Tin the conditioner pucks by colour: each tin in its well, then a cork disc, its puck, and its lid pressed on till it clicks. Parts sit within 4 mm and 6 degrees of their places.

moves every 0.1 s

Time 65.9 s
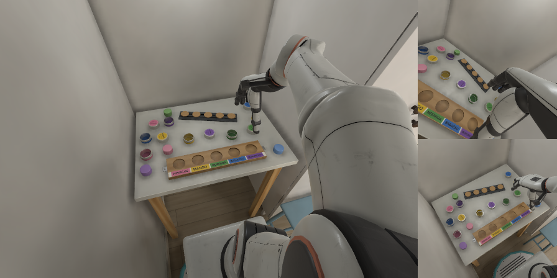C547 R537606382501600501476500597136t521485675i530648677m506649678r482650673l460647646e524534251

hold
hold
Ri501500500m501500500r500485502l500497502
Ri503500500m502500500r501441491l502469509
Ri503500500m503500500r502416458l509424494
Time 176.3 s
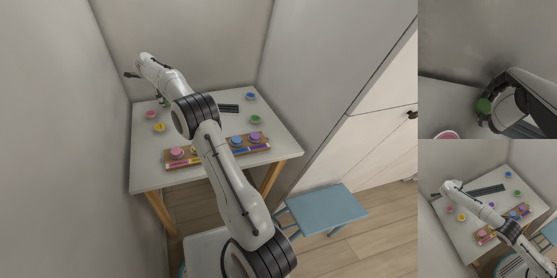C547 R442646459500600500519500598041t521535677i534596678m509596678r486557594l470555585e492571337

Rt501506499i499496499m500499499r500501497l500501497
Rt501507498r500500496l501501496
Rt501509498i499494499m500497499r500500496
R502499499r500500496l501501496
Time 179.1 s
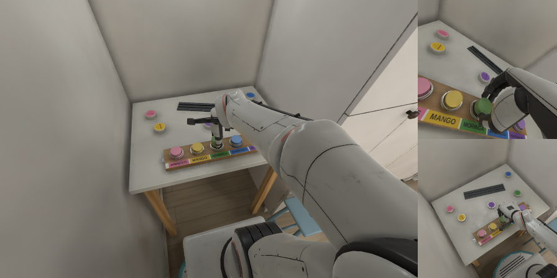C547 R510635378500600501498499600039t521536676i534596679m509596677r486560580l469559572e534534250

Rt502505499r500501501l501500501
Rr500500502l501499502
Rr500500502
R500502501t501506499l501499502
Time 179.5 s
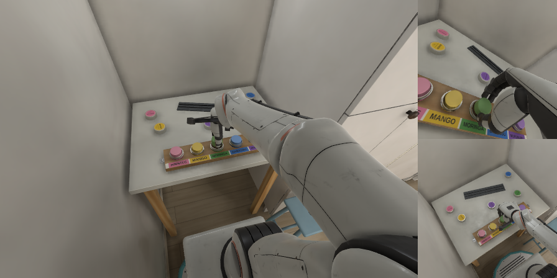C547 R510635378500600500498500600039t522535676i534595679m509596678r486560582l469558574e534534251

R500505501
R500509500
R500511500t501505499i499496499
R501511500t500502500i500499500m500499500
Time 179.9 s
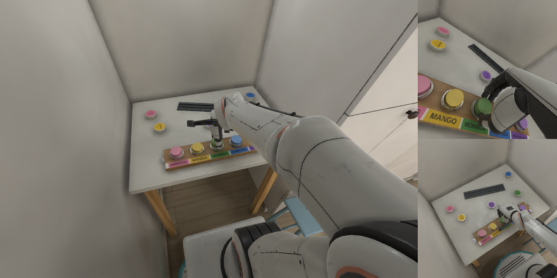C547 R510639379500600500498500600039t522535676i534595679m509596678r486560582l470558575e534533253

R501508500t500499500i500501500m500501500
Rt500499500i500501500m500502500
R500501499t500498500i500502500m500503500
Rt500498500i500503500m500504501
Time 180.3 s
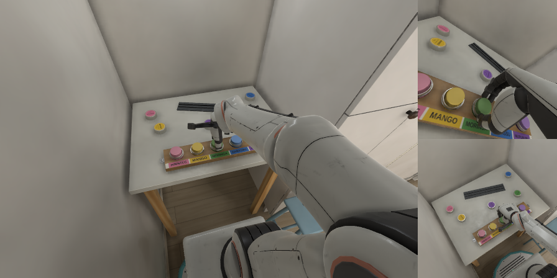C547 R510641379500600500498500600043t522533677i534597679m509596677r486560582l470558575e534533254

Rt500496500i500504500m500506501
Rt500498500i500505499r500498504l500499502
Rr500498506
R501498500m500502500r500500506l501496505
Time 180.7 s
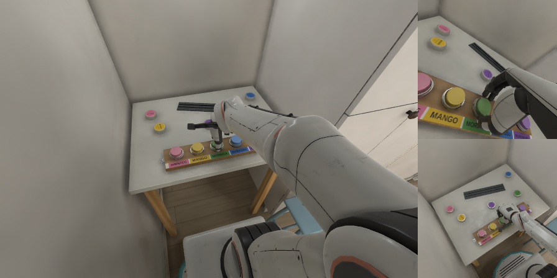C547 R510641379500600500498500600051t522530677i534602678m509602678r486558586l469557577e534533254

R501491500t500494500i500506500m500507500r500501505l501497505
R500484501t500493500i500507500m500508500r500500503
R499485507500499501500r500500503l501500502
R497492515500496500500m500502500r500499502l500501502
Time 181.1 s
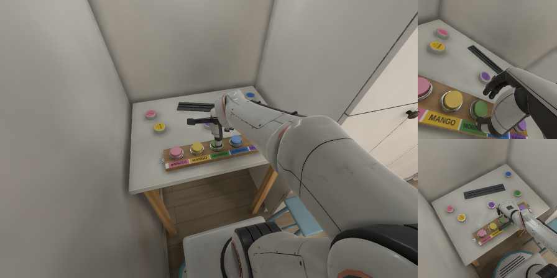C547 R509636380500600500497500600064t521524677i534609678m509610678r486559591l470554582e534533253

R494497529500493500500r500499502
R492499542500490500500l500501502
R491500550500489500500r500499501
R491501551500489501500
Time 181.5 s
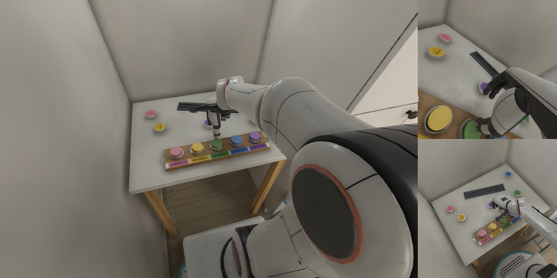C547 R506635396501600499483501599065t521523677i534610678m509610678r486557593l470555584e530531271

R491507548501489501500
R492514543502490501500
R494515531502493501500
R497511518502496501500
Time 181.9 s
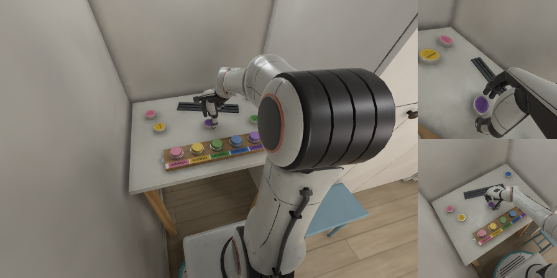C547 R503640414501600498469502595066t522523677i534610678m509610678r486557593l470555584e528533291

R499505507
R500501501
hold
hold
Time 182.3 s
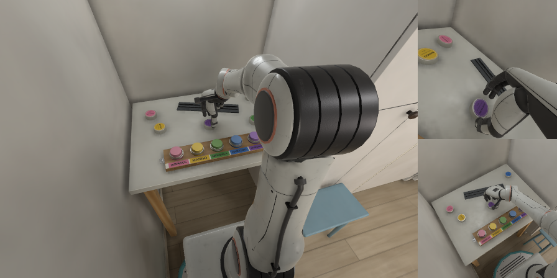C547 R503642416500600500468500595066t522523677i534610678m509610678r486557593l470555584e528533294

hold
hold
hold
R500499499
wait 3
R501508499t500506500i500495500m500494500
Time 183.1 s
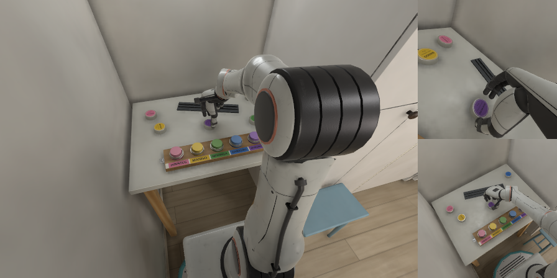C547 R503642416500600500468500595066t522523677i534610678m509610678r486557593l470555584e528533294

R501516499t500511500i500489500m500489500
R500516499t500503500i500499500m500498499
R500510499t500507499i499497500m500497499r500500497l500501498
Rt500508499m500498499r500500496l501501496
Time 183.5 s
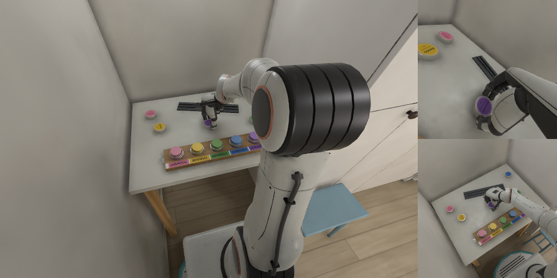C547 R503647416500600500468500595055t521529677i534606678m509605677r486557593l470555584e527534296

Ri499495499m500495499r500500496
Rt501509499i500495499r500500496l501501496
Rt501511498i500494499m500494499r500500496l500501497
R501500498t501512498i500494499r500501496l500501497
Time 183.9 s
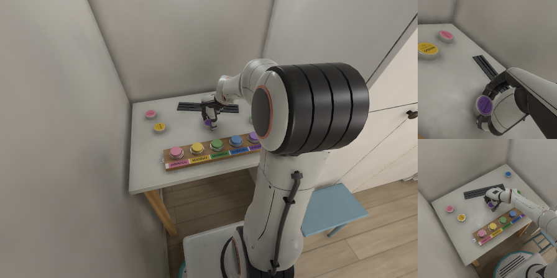C547 R503648416500600500468500595053t521530677i534605678m509604678r486557587l470557579e527534296

R505494496t501513498i499493499m500493499r499501496l500501497
R511485494
R521473489t501515497i499492499r499501497l500501497
R530467484
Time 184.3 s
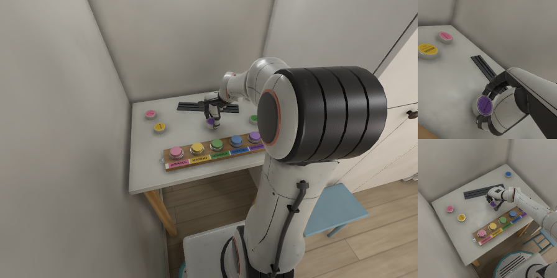C547 R507642413500600500468500595053t521530677i534604678m509604678r486558583l469558575e529533291

R536472480500501500500m500493498r500501497l500501497
R539483478499501500500
R541492478499501500500r500502498
R542497478
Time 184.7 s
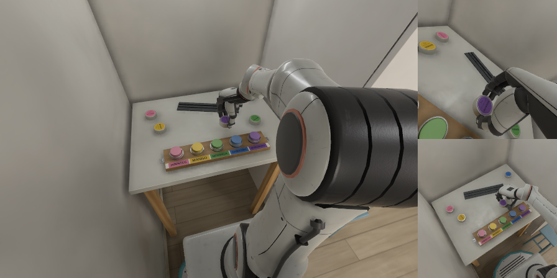C547 R524634405499600501469499595053t521530676i534604678m509604678r486559580l469559573e530531279

R541500478499501499500
R541500478
R540500478
R538499480499501500500
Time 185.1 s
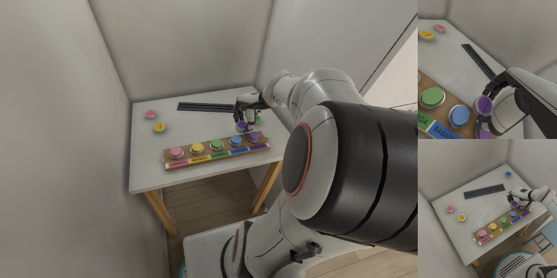C547 R541633395500600501470499595053t521530676i534604678m509604678r486560580l469559572e530531273

R532500482
R525500486499501499500
R516501492
R508501496
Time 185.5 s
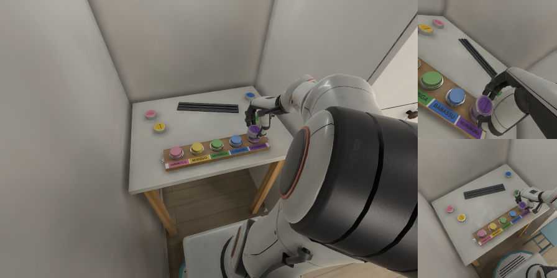C547 R552633389499600501472499596053t521530676i534604678m509604678r486560580l469559572e529531271

hold
R501500499499500499500
hold
hold
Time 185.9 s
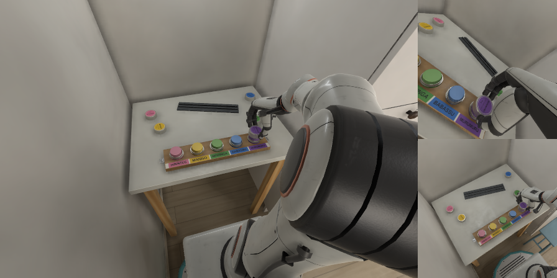C547 R553634389500600500472500596053t521530676i534604678m509604678r486560580l469559572e529531271

hold
hold
hold
R500500500
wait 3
R500503500
R500507500
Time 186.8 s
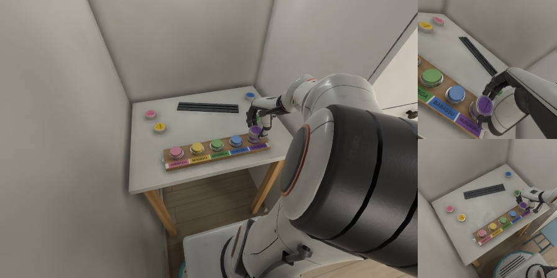C547 R553634389500600500472500596053t521530676i534604678m509604678r486560580l469559572e529531271

R500510499
R500511499
R500509499
R500506500t501511498i499494499m500495499
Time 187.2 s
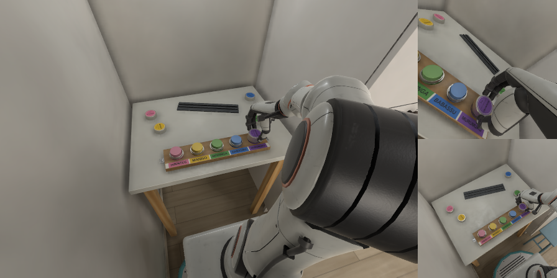C547 R553639389500600500472500596053t521530676i534604678m509604678r486560580l469559572e530531273

R500504500t500504500i500498500m500498500
R500504500t500499500i500501500m500501500
Rt500499500i500502500m500501500
R500500499t500499500i500502500m500502500
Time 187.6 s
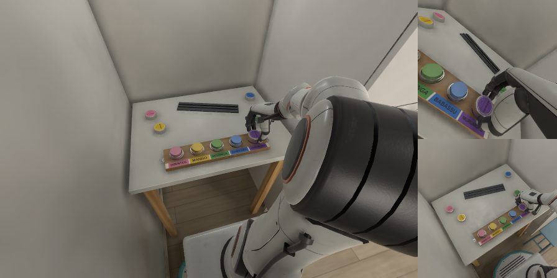C547 R553640389500600500472500596057t521528677i534606678m509605678r486560580l469559572e530531274

Rt500498500i500503500m500503500
hold
R500499500t500498500i500501500r500499501l500499501
R500495500r500500505l501498505
R500491500t500504500i499497500m500497500r500497514l501496512
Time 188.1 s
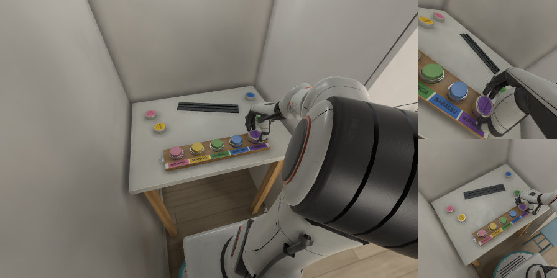C547 R553640389500600500472500596061t521526677i534608678m509608678r486559582l469558574e530531273

R500489500t500509500i499491500m500491500
R500490500t500512500i500488500m500488500
R500492500t500511500i500488500m500488500
R500495500t500506500m500498500
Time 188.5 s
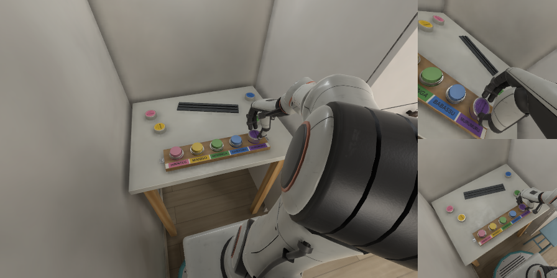C547 R553636389500600500472500596037t521538677i534596678m509596678r486557594l469555584e529531272

Rt500503499i500498499m500498499r500500499l501501499
R499499500t500499500i500498500m500497500r500501500l501500500
Rt500503500i500496500m500495500r500500501
R500501499i500497500m500496500r500500501
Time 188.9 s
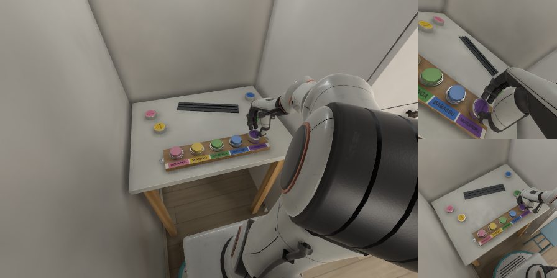C547 R553635389500600500472500596031t521540676i534592678m509592678r486557594l470555584e529531272

R500502499t500502500i500499500m500499500
R500503500t500507498i500497499m500496498r500500497l500501498
R500504500t500501500i500499500m500499500r500500499l500501500
R500506499t500506498i500497499m500497499r500500498l500501498
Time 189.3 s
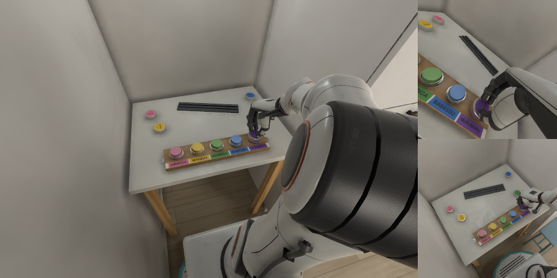C547 R553636389500600500472500596022t522545676i534589677m509589677r486557593l470556583e529531272

R500509499t501509498i499496499m500496499r500500496l501501496
R500514499t501512497i499495499m500494498
R500517499r500500496l501501496
R500521498t501509498r500501496l501501497
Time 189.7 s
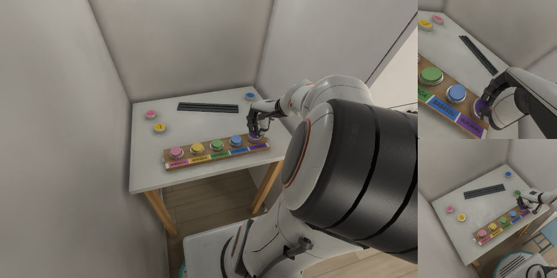C547 R553637390500600501472499596016t522549675i533587677m509583675r486557588l470557579e530531274

R500522498t501507498m500501500r500501496l500501497
Rt500504500i500497500m500502501r500501496l500501497
Rt500502500i500498500m500503501r499501496l500501497
R500523498t500501500r499501496l500501497
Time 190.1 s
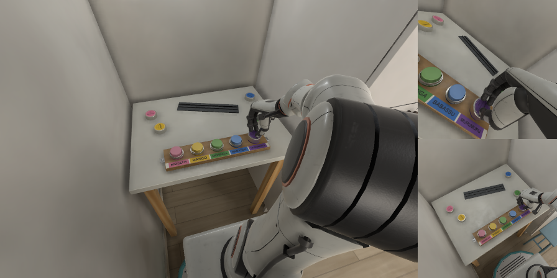C547 R553637390500600501472499596016t522549675i534587677m509585676r486558583l470558575e530531274

Rt500500501i500499500m500502501r499502498
Rt500499501i500500501m500502501r500502500l500499500
R500521498t500502500i499499500m500500501r500501501l501499501
R499513498r500501500
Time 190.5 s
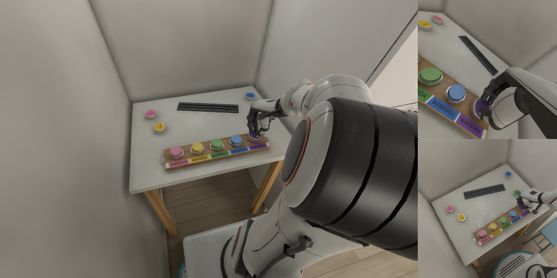C547 R553637390500600501472499596017t522548675i534587677m509586677r486560582l469558574e530531274

R500505498t500501500m500501500l501500500
R500497499t500494501i500505501m500506501r500499502l501499502
R500491502t499483502i501515501m500516501r500499503l500499504
R501491513500501500500t499476502i501521501m500521501r500499507l501497506
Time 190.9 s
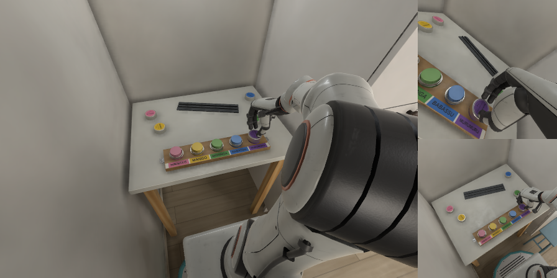C547 R553635390500600500472500596038t521538676i534597678m509597678r486559585l469557577e529531272

R503495525500502500500t500481501i500517500m500517500r500499505l501497505
R505500537500502500500l501498504
R506500546500503500500r500500503
R505500550501503500500r500500503l500500502
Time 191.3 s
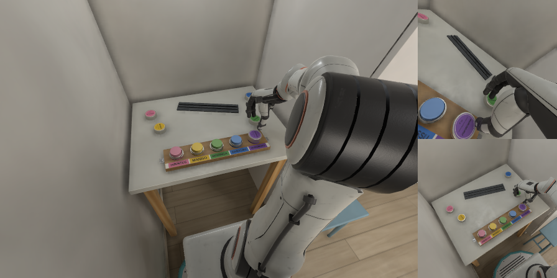C547 R555634408500600499475501597065t522524677i534610678m509610678r486558590l470554582e534532285

R506499552501503500500r500500503
R506499551501503500500r500499502l500501502
R506499551502503500500r500499502
R505499551502503499500
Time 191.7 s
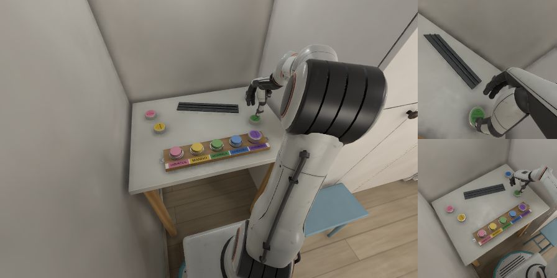C547 R558634430499600498479502598066t522523677i534610678m509610678r486557593l469555584e540537304

R505499551502503499500
R505499551502504500500
R506499551502504500500
R506500551502503499500
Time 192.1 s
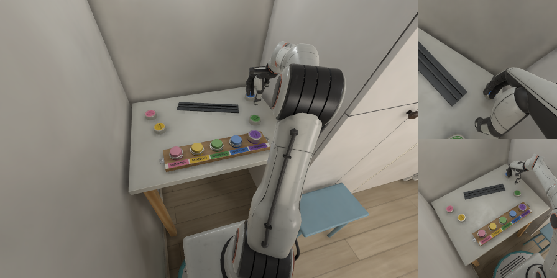C547 R560635452499600498484502599066t522523677i533610678m509610678r486557594l469555584e543547322

R506502550503503499500
R505509547503503500500
R504515540502503500500
R503515528
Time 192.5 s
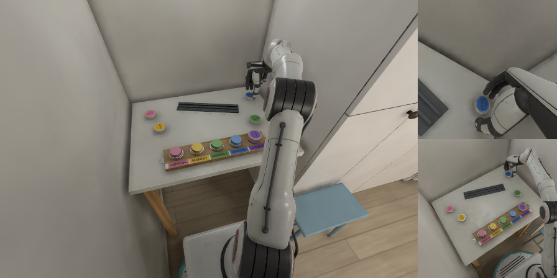C547 R562640471500600498488502599066t522523677i534610678m509610678r486557594l469555584e546563339

R502510517
R501504507
hold
hold
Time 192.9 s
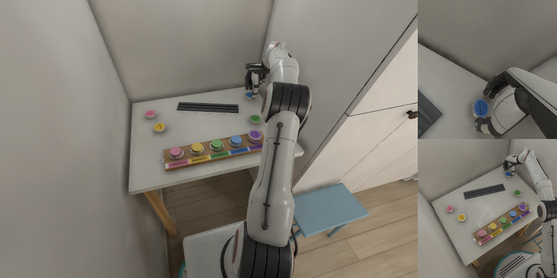C547 R563642474500600499488501599066t522523677i534610678m509610678r486557594l469555584e547567343

R500499499
hold
R500504499t500506500i500495500m500494500
R500512499t500511500i500489500m500489500
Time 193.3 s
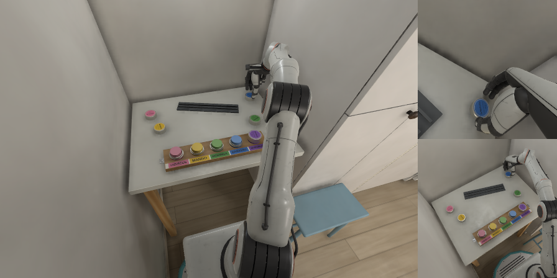C547 R563643475500600500488500599060t522526677i534607678m509607678r486557594l469555584e547567343

R500516499t500504499i500499500m500499500
R500513499t500508498i500497499m500497499r500500497l501501498
R500508499t500503500i500498500m500498500r499500500l501500500
R500504499t500507499i500493499m500493499r500500498l501500498
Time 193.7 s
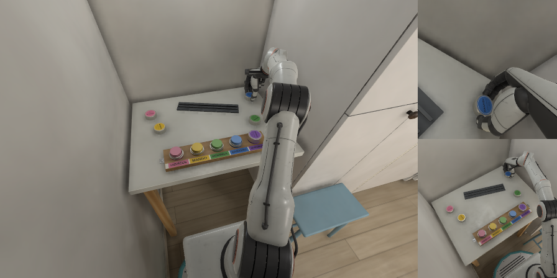C547 R563648475500600500488500599054t521529677i534605678m509604678r486557592l470556584e547568343

Rt501508499i499493499r500501496l500501497
Rt501510498r500500496l501500496
R500501498t501512499m500495499r500500496l501501496
R499497495t501513498i499493499m500494498r500501496l501501497
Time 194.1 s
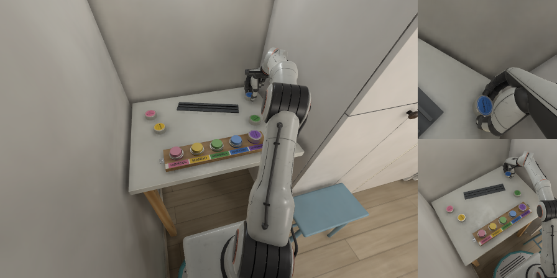C547 R563648475500600500488500599053t521529677i534604678m509603678r486557588l470556579e547568343

R497490491t501514498r500501496l500501497
R494479483500499500500i499492499m500493498r500501496l500501497
R491467472500497500500t501516497r500501496l500501497
R488466463500496500500
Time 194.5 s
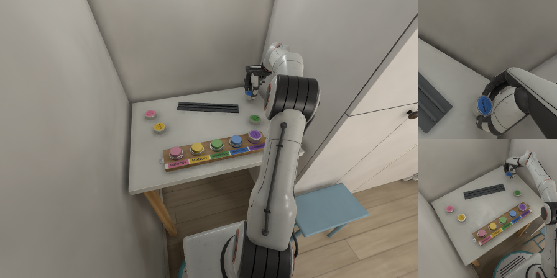C547 R560639466500600500486500599053t521530677i534604678m509603678r486559583l470558575e545559336

R486473458500496500500i499491499m500492498r499501497l500501497
R485485456499496500500
R485493456499496500500r499502498
R485498455499496501500
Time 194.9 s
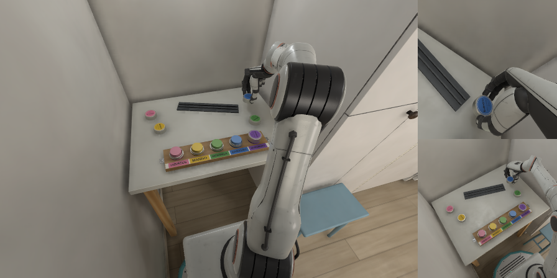C547 R554633448500600502480499598052t521530677i534604678m509603678r486560580l469559573e541545320

R485499455498495501500
R485499455498495500500
R485499456499496500500
R485499455499496501500
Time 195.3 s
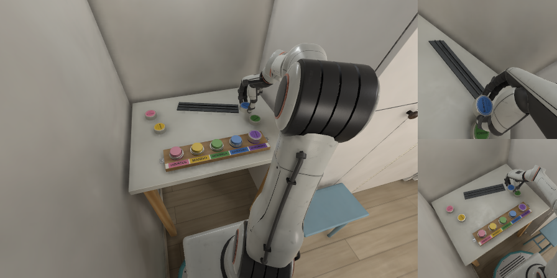C547 R548633431501600502475499597052t521530677i534604678m509603678r485560580l469559572e537537304

R485499455498495501500
R485499456498495500500
R485499456499496500500
R485499455499496500500
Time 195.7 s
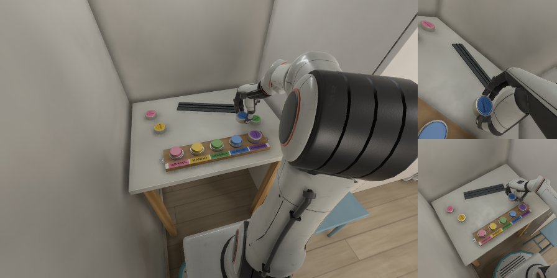C547 R540633410501600502468498595052t521530677i534604678m509603678r485560580l469559572e533532288

R485499456498495501500
R486499458498495501500
R486499458498496501500
R487500462499496500500
